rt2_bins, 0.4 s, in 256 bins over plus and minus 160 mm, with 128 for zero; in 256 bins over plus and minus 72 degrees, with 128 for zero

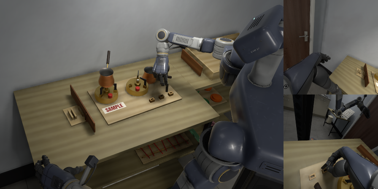R 380 -408 113, -22 -2 -98, -8 100 0, 0, tips 16 40 124, 23 55 125, 7 54 125, -10 42 56, -22 42 51. L 521 310 269, 31 -72 -62, -95 -24 -20, 96, tips 15 12 123, 21 -106 124, 4 -106 125, -13 -107 122, -28 -104 102. Base. Camera 160 736 1052, 21 -72 -67, -93 -35 8

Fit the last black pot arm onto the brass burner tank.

0 130 130 130 128 128 123 255 128 128 128 128 128 128 128 128 128 128 128 128 128 128 128 128 128 128 128 128 128 0 128 128 128 128 128 128 128 128 128 128 128 128 128 128 128 128 128 128
